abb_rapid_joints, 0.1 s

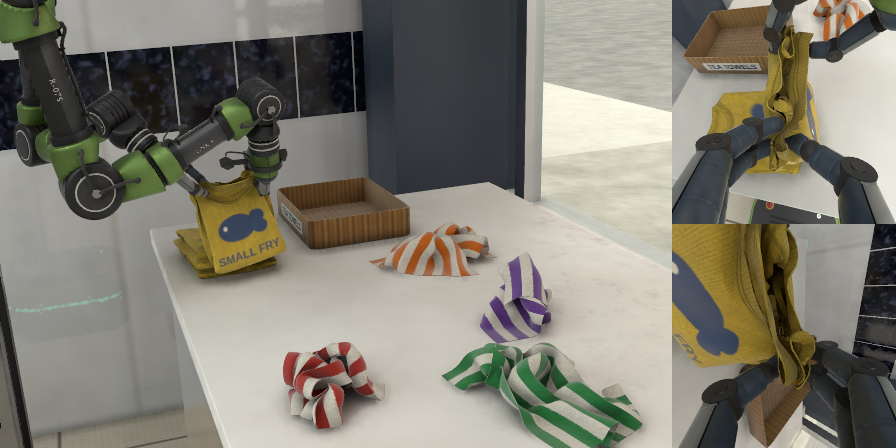R joints -7 4 112 14 -110 -79, 476 -35 195, 3 81 -59, -6 59 80, 0, tips 0 -2 144, 12 18 145, -12 12 148. L joints -65 -14 126 -21 -70 138, 359 -45 195, 69 23 -69, 9 -97 -23, 1, tips 0 8 143, 12 -9 146, -12 -12 145. Torso joints 721. Base. Camera 132 -1733 644, 27 91 -30, 95 -30 -5
T_ROB_R: MoveAbsJ [-7.0,3.7,111.7,14.1,-109.8,-78.7], vmax, fine, tool0;
T_ROB_R: g_MoveTo 0.2;
T_ROB_R: Set_thumb [0.0,-2.3,143.9];
T_ROB_R: Set_index [11.5,17.9,145.0];
T_ROB_R: Set_middle [-11.5,12.1,148.1];
T_ROB_L: MoveAbsJ [-64.9,-14.1,126.4,-21.5,-69.9,138.3], vmax, fine, tool0;
T_ROB_L: g_MoveTo 1.3;
T_ROB_L: Set_thumb [0.0,7.9,142.5];
T_ROB_L: Set_index [11.5,-8.7,145.7];
T_ROB_L: Set_middle [-11.5,-12.4,145.2];
Set_torso [721.4];
Set_base [0.0,0.0,0.0];

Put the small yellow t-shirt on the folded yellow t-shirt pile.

T_ROB_R: MoveAbsJ [-12.4,4.7,111.2,10.2,-109.9,-75.4], vmax, fine, tool0;
T_ROB_R: g_MoveTo 0.0;
T_ROB_R: Set_thumb [0.0,18.6,131.1];
T_ROB_R: Set_index [11.5,4.0,139.7];
T_ROB_R: Set_middle [-11.5,-11.9,136.9];
T_ROB_L: MoveAbsJ [-62.2,-18.9,129.3,-19.9,-66.0,137.5], vmax, fine, tool0;
T_ROB_L: g_MoveTo 0.0;
T_ROB_L: Set_thumb [0.0,3.2,140.6];
T_ROB_L: Set_index [11.5,-2.5,143.6];
T_ROB_L: Set_middle [-11.5,-8.3,143.3];
